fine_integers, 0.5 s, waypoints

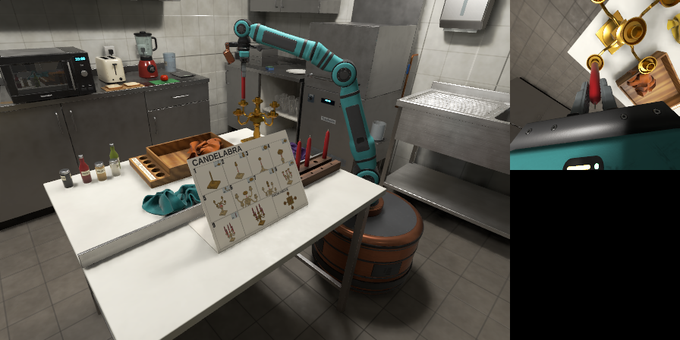R 723 304 357, 0 0 -100, -73 68 0, 20. Base. Camera -337 1586 663, 53 -70 -47, -79 -61 2
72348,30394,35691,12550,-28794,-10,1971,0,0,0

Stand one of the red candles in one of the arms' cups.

72383,30385,34765,12555,-28809,-23,0,15,-7,0
